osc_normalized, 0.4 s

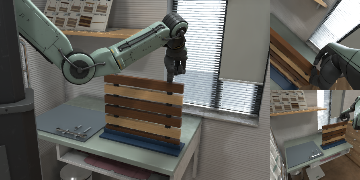R 160 -643 1041, 0 0 -100, 80 -61 0, 6, tips 22 37 130, 26 70 131, 8 54 86, -13 49 76. Base. Camera -745 -151 1342, 89 -33 -31, -34 -94 1

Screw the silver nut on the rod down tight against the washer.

[0.000, 0.000, 0.000, 0.000, 0.000, 0.000, 1.00, -0.029, 0.035, -0.006, 0.031, -0.042, -0.005, 0.000, 0.000, 0.000, 0.000, 0.000, 0.000, 0.000, 0.000, 0.000]
